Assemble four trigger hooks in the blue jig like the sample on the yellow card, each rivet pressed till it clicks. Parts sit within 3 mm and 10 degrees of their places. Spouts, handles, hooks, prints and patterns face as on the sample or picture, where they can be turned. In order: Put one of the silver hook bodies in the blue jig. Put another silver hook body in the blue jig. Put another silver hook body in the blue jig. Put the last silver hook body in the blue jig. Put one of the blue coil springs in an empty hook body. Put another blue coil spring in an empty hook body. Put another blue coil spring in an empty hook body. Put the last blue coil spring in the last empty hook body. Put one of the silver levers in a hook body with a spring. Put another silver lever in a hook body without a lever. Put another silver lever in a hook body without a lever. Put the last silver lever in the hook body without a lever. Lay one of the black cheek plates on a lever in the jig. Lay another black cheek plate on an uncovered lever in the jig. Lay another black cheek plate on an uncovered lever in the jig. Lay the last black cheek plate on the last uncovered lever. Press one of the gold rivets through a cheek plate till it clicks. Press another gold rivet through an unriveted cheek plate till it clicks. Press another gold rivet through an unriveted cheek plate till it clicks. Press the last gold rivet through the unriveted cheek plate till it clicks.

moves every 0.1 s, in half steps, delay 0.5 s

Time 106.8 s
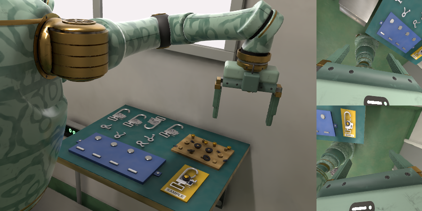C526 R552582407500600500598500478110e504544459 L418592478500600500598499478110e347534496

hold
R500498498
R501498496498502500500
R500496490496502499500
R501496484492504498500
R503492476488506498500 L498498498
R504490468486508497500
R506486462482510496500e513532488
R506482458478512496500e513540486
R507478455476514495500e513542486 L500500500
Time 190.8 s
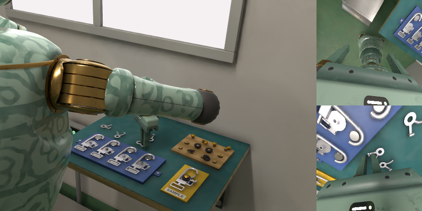C526 R497656491501600500455501589015e533586430 L397613476501600499598499478110e331530493

hold
hold
R500498498
hold
hold
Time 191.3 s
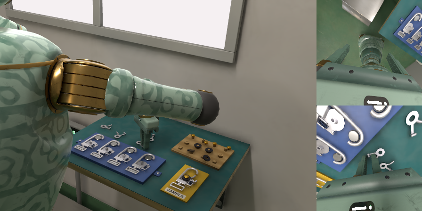C526 R497657491501600500455501589015e533586430 L397613476501600499598499478110e331530493

hold
R500486500
R498470500
R488454498500496500500
R474448497500488500500
R450456494500480500500
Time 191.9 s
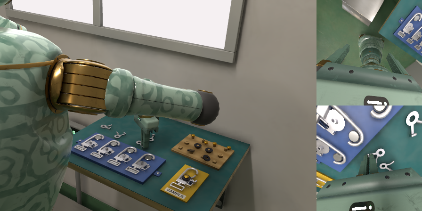C526 R497657491501600500455501589005e533586430 L397613476501600499598499478110e331530493

R430468494500472500500
R420484492500468500500
R416494491500466500500
R414498491500464500500
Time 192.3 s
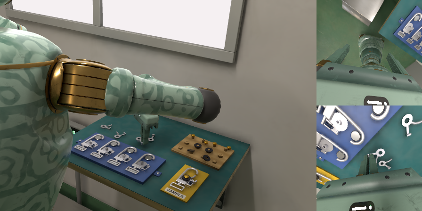C526 R496651491501600500454500589005e533584430 L397613476501600499598499478110e331530493

R414500492500464500500
R418504491500466502500
R424510493500470502500
R442518492500476500500
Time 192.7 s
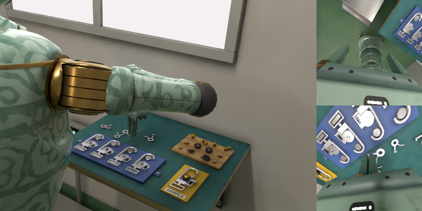C526 R483645490501600501439500579005e531583436 L397613476501600499598499478110e331530493

R464522497500484500500
R482520498
R494518499
R500510498
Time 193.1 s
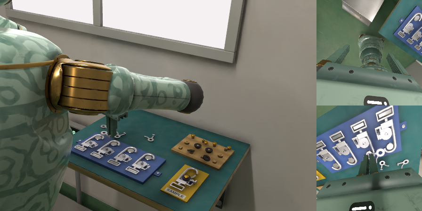C526 R466645488501600501421501561005e523585445 L396613476501600499598499478110e331530493

hold
hold
hold
hold
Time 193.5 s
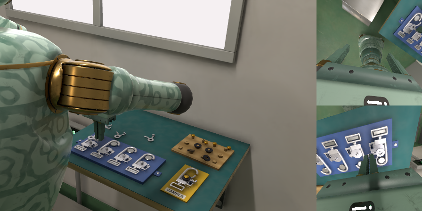C526 R457649487501600500413501550005e518589450 L397613476501600500598499478110e331530493

R500502498
R500504498
R498506500
R498506500
R500508500
R500506498
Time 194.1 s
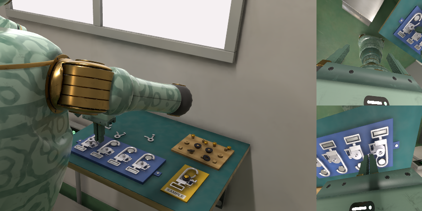C526 R457651487501600501413501550005e518590449 L397613476501600499598499478110e331530493

R500506498
R500504500
R500502500
R500500500
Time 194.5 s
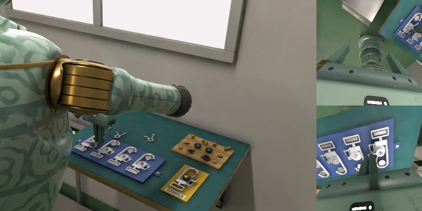C526 R457652487501600500413501550005e517591449 L396613476501600499598499478110e331530493

hold
hold
R500500498500502500510
R500500498500502500507
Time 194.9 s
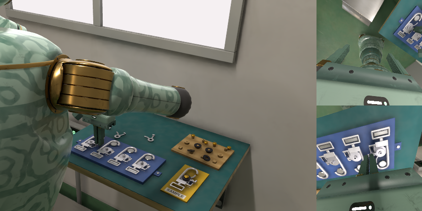C526 R457653487501600500413501550005e517592449 L397613476501600499598499478110e331530493

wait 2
R500492500
R500480500
R501472506
R502470519
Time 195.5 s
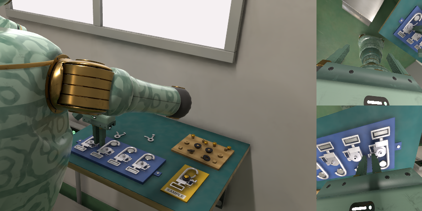C526 R457654487501600500414501551014e517592448 L397613476501600499598499478110e331530493

R506474542500500500503
R511480568
R513488584500502500500
R516494593
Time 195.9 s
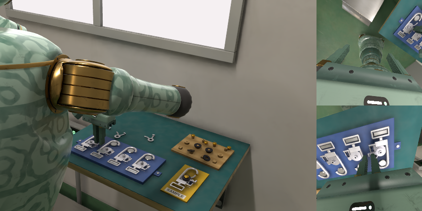C526 R457652487501600501414501551012e517591449 L397613476501600499598499478110e331530493

R516502593502502500500
R516508593502502500500
R513518576502502498500
R510528553502502498500
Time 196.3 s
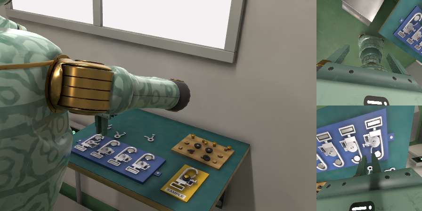C526 R458647496501600500414501551015e515587452 L397613476501600500598499478110e331530493

R506532530
R502524513
R500514502
hold
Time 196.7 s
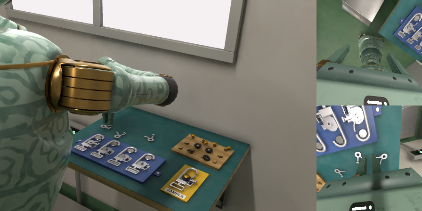C526 R461647515501600500415501552015e506587459 L397613476501600500598499478110e331530493

R500502498
hold
hold
hold
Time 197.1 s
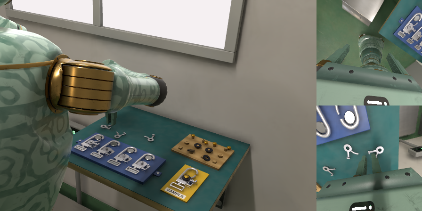C526 R463652523501600500415501553015e500590462 L397613476501600500598499478110e331530493

R498508500
R498516500
R498518500
R500512498
hold
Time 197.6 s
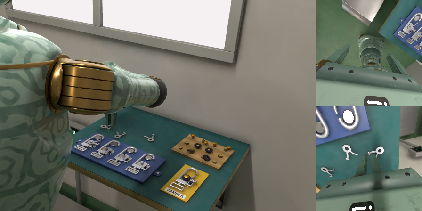C526 R463653523502600501415501553015e500590462 L397613476501600499598499478110e331530493

hold
hold
R500498500500500500485
hold
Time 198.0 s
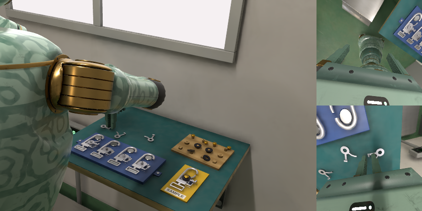C526 R462656523502600501415501553015e499592462 L396613476501600499598499478110e331530493

R500500500
hold
hold
hold
hold
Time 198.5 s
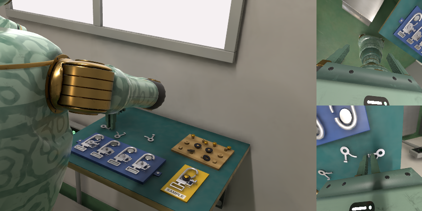C526 R462657523502600501415501553005e499592462 L397613476501600499598499478110e331530493

R500486500
R501470496
R503454486
R504446470
R511454445500498500500
R516468422498496500500
R519486408498496502500
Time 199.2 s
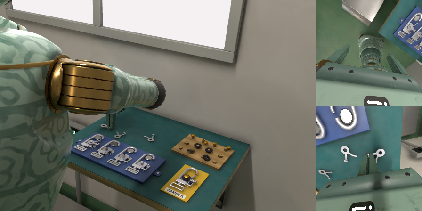C526 R462655523502600501415501553005e499592462 L397613476501600499598499478110e331530493

R520494404498496502500
R520500402498496500500
R520502402498496500500
R519506406498496502500
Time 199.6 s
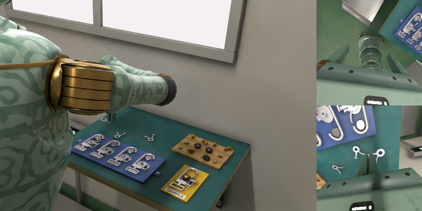C526 R464645515502600502415501552005e507587459 L396613476501600499598499478110e331530493

R518510412498496502500
R514518431
R507522455498498500500
R502522478
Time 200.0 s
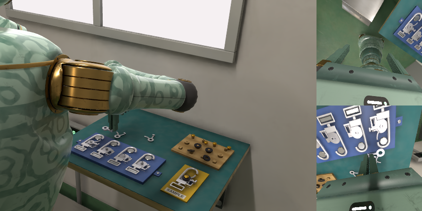C526 R469644495502600502413501550005e521586448 L397613476501600499598499478110e331530493

R502520492
R500512498
hold
hold
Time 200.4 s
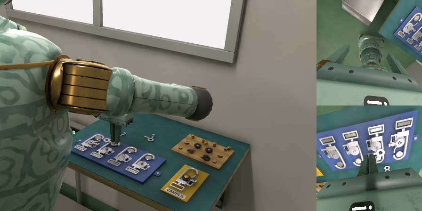C526 R472647479501600501412500548005e529586436 L397613476501600499598499478110e331530493

hold
R500500500
R500502500
R500504500
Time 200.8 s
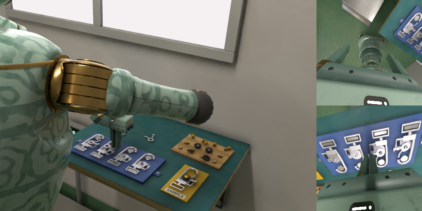C526 R472650477501600501412501547005e530588434 L397613476501600500598499478110e331530493

R500506498
R500508498
R500508500
R500506500
R500506500
hold
